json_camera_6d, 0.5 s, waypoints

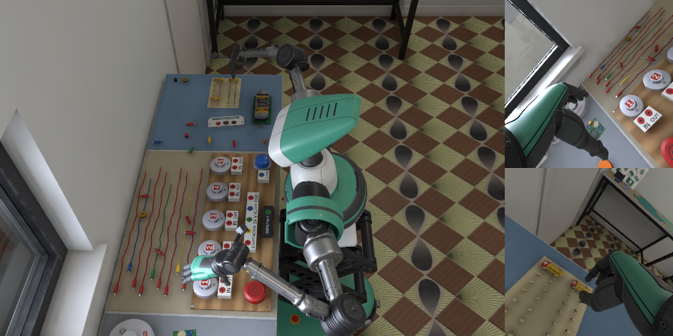R -90 -447 2353, -5 64 76, -2 -77 64, 9, tips 15 30 124, 15 64 125, 6 44 74, -10 40 66, -22 39 60. L -130 322 1457, 3 64 76, 95 22 -22, 96, tips 15 12 123, 21 -106 124, 4 -106 125, -13 -107 122, -28 -104 102. Base. Camera 1563, -4 -64 -77
{"right": {"position": [-0.090, -0.447, 2.353], "rotation": [-0.998, -0.016, -0.056, -0.024, -0.765, 0.644], "gripper": 0.009, "thumb": [0.015, 0.030, 0.124], "index": [0.015, 0.064, 0.125], "middle": [0.006, 0.044, 0.074], "ring": [-0.010, 0.040, 0.066], "little": [-0.022, 0.039, 0.060]}, "left": {"position": [-0.130, 0.322, 1.457], "rotation": [0.309, -0.735, 0.604, 0.950, 0.216, -0.224], "gripper": 0.096, "thumb": [0.015, 0.012, 0.123], "index": [0.021, -0.106, 0.124], "middle": [0.004, -0.106, 0.125], "ring": [-0.013, -0.107, 0.122], "little": [-0.028, -0.104, 0.102]}, "base": [0.000, 0.000, 0.000]}

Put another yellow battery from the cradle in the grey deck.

{"right": {"position": [-0.092, -0.448, 2.361], "rotation": [-0.997, -0.074, -0.004, 0.054, -0.771, 0.634], "gripper": 0.008, "thumb": [0.015, 0.030, 0.124], "index": [0.015, 0.063, 0.125], "middle": [0.006, 0.044, 0.074], "ring": [-0.010, 0.040, 0.066], "little": [-0.021, 0.039, 0.060]}, "left": {"position": [-0.129, 0.322, 1.456], "rotation": [0.309, -0.735, 0.604, 0.950, 0.216, -0.224], "gripper": 0.096, "thumb": [0.015, 0.012, 0.123], "index": [0.021, -0.106, 0.124], "middle": [0.004, -0.106, 0.125], "ring": [-0.013, -0.107, 0.122], "little": [-0.028, -0.104, 0.102]}, "base": [0.000, 0.000, 0.000]}
